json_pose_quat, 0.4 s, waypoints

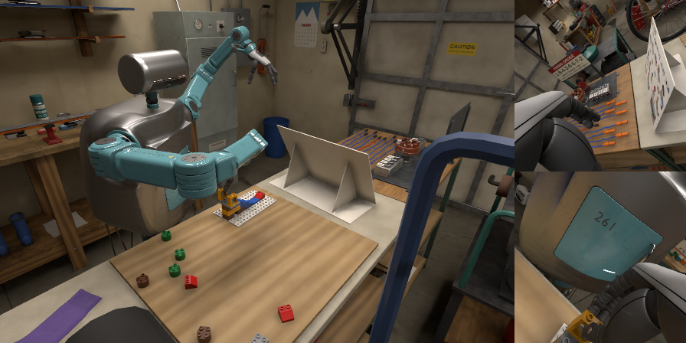R 317 -31 131, -9 -4 -100, -91 40 6, 9, tips 16 34 124, 23 58 126, 7 58 125. L 347 478 408, 0 0 -100, -100 0 0, 96, tips 15 12 123, 21 -106 124, 4 -106 125. Base. Camera 638 -896 657, -20 87 -45, 97 22 1
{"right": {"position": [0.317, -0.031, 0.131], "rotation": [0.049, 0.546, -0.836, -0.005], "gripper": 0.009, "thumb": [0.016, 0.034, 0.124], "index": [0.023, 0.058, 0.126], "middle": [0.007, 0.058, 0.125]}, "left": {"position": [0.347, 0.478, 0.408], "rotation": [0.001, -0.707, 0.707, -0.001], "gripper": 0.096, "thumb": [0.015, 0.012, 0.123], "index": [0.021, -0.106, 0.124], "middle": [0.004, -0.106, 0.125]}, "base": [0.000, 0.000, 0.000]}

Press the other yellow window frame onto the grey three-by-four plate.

{"right": {"position": [0.318, -0.031, 0.127], "rotation": [0.047, 0.581, -0.812, -0.002], "gripper": 0.000, "thumb": [0.021, 0.069, 0.107], "index": [0.020, 0.039, 0.118], "middle": [0.005, 0.042, 0.116]}, "left": {"position": [0.347, 0.478, 0.407]}}
